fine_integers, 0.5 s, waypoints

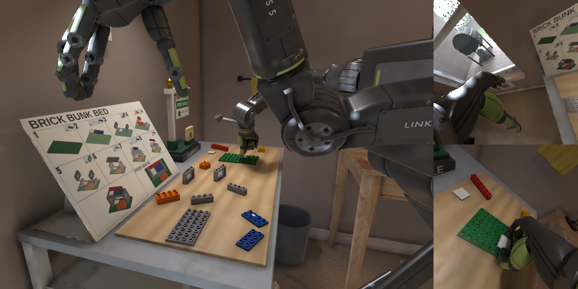R 308 -493 32, 2 1 -100, -39 -92 -1, 16, tips 18 25 107, 18 67 108, 6 45 64, -10 43 56, -22 41 52. L 583 136 336, 0 0 -100, -100 0 0, 96, tips 15 12 123, 21 -106 124, 4 -106 125, -13 -107 122, -28 -104 102. Base. Camera 510 443 348, -9 -96 -27, -100 9 0
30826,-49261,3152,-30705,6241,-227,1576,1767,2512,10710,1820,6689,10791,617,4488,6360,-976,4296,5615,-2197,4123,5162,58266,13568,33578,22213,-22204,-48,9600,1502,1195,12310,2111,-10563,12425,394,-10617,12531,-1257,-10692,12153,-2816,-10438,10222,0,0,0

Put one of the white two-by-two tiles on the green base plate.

30811,-49048,2807,-30607,6294,-171,66,1832,3714,10193,1985,5499,10207,615,4491,6399,-981,4323,5550,-2149,4130,5234,58178,13473,33634,22216,-22216,-57,9600,1502,1195,12310,2112,-10563,12425,394,-10616,12531,-1257,-10692,12153,-2816,-10438,10222,3,-10,2
